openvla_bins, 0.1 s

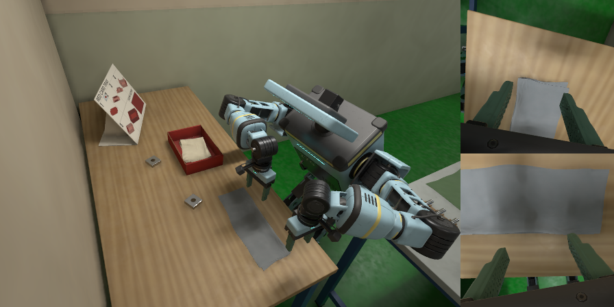R 100 141 1037, -6 78 63, -62 -52 59, 75. L 212 276 848, -7 78 62, -89 23 -40, 61. Base. Camera 1688, 6 -77 -63

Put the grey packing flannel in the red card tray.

129 130 126 128 134 133 181 128 129 124 128 128 128 149 128 128 128
